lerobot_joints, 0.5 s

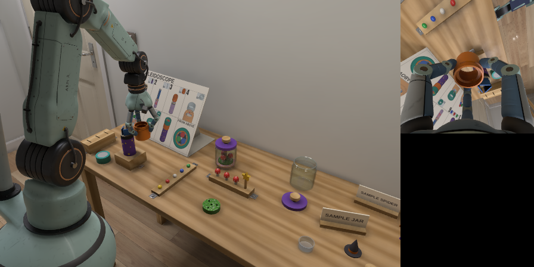R joints -17 7 121 -4 44 -101, 353 110 185, 0 -1 -100, -51 86 0, 49, tips 0 -30 145, 29 18 146, -29 17 146. Torso joints 246. Base. Camera -307 -690 745, 68 54 -50, 61 -79 -2
{"j1.pos": -17.2, "j2.pos": 6.5, "j3.pos": 121.1, "j4.pos": -4.4, "j5.pos": 43.8, "j6.pos": -100.7, "grip.pos": 35, "thumb_x.pos": 0.0, "thumb_y.pos": -30.0, "thumb_z.pos": 145.3, "index_x.pos": 28.8, "index_y.pos": 17.7, "index_z.pos": 146.2, "middle_x.pos": -29.2, "middle_y.pos": 17.2, "middle_z.pos": 145.8, "t1.pos": 246.4, "forward.pos": 0.0, "left.pos": 0.0, "turn_left.pos": 0.0}

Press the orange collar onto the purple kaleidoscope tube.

{"j1.pos": -29.2, "j2.pos": 7.2, "j3.pos": 113.5, "j4.pos": -5.7, "j5.pos": 51.7, "j6.pos": -88.5, "grip.pos": 24, "thumb_x.pos": 0.0, "thumb_y.pos": 3.2, "thumb_z.pos": 126.9, "index_x.pos": -14.2, "index_y.pos": -8.4, "index_z.pos": 115.0, "middle_x.pos": 12.8, "middle_y.pos": -7.0, "middle_z.pos": 116.9, "t1.pos": 246.4, "forward.pos": -0.2, "left.pos": 0.1, "turn_left.pos": 0.0}
